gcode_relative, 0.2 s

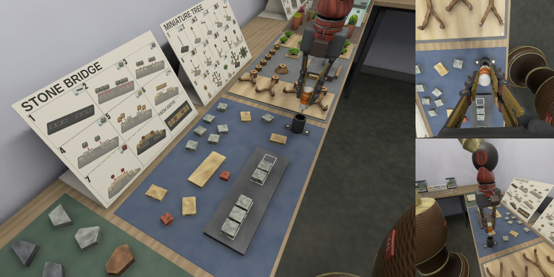R 471 -274 140, 2 -1 -100, -100 0 -2, 24. Base. Camera 397 365 545, 39 -60 -70, -86 -51 -4

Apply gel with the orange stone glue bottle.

G91 G1 X1.8 Y35.2 Z13.9 A0.0 B0.0 C0.0 S21.2
